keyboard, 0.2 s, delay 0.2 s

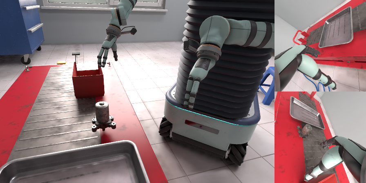R -114 239 730, 0 100 0, -49 0 -87, 81, tips 13 -10 103, 18 89 104, 3 90 105. L 171 243 444, 1 100 0, 49 0 87, 81, tips 13 10 103, 18 -89 104, 3 -89 105. Camera 633, 2 46 89, 100 -3 0

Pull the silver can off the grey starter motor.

R> a1 f4 s40 e5 x3 middle 0 2 0 L> d1 r2 s17 i6 q3 j3 x2 thumb 0 1 -1 index 0 0 -1 middle 0 1 0
